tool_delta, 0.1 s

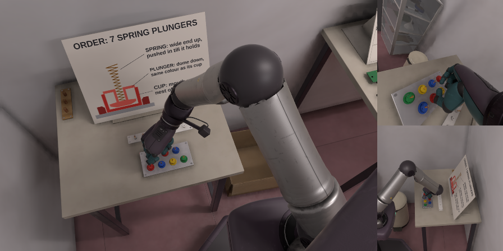R -108 866 348, -9 100 -3, -68 -8 -72, 4, tips 18 33 106, 18 61 109, 7 43 74, -10 40 66, -21 40 59. Base. Camera 898, -2 88 47, 100 2 0

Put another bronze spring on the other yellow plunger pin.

R450492502506496500500t500500500i500499499m500500499r500500500l500500499 B500500500
